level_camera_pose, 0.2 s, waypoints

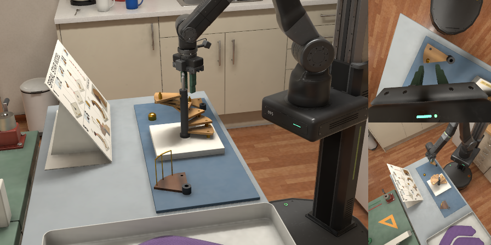R -4 640 1590, 0 100 0, 68 0 -73, 30. Base. Camera 1572, -1 44 90, 100 3 0
R499660647500600500568500427030 B500500500

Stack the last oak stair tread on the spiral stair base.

R500663650501600500565499424030
